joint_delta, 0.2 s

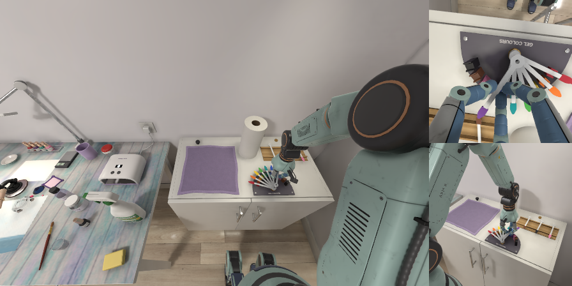R joints 7 24 116 -6 32 -72, 404 -70 62, -2 -7 -100, 33 94 -7, 8, tips 0 -14 148, 8 6 146, -9 6 146. Torso joints 253. Base. Camera 51 215 697, 65 4 -76, 6 -100 0

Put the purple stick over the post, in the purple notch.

R500503502499495502492t500504498i498497499m502498499 B500500500
